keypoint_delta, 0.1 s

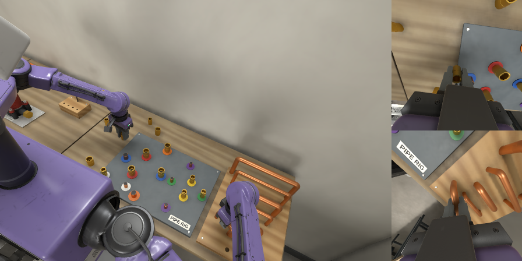R 213 767 284, 0 100 -1, 81 0 59, 13. L -234 801 671, 0 100 1, 87 1 -49, 21. Base. Camera 1741, 10 73 68, 99 -14 0

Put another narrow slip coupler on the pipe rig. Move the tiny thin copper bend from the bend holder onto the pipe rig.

R478500530508500510491500488 L510494459483500506520501488 B500500500
